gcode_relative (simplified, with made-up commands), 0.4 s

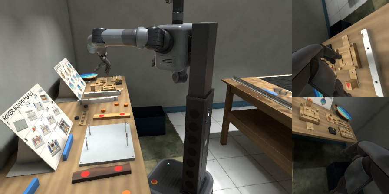R 373 -403 196, 0 0 -100, 100 0 0, 96, tips 17 -13 122, 29 106 123, 6 107 125, -18 107 121. L 669 -4 201, 55 18 -81, 20 92 34, 96, tips 17 13 122, 29 -106 123, 6 -107 125, -18 -107 121. Base. Camera -429 1174 590, 48 -80 -36, -86 -50 -2

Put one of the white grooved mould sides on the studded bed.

T2 G91 G1 X-1.3 Y-0.4 Z-10.0 A-9.9 B15.1 C23.9 S96.0
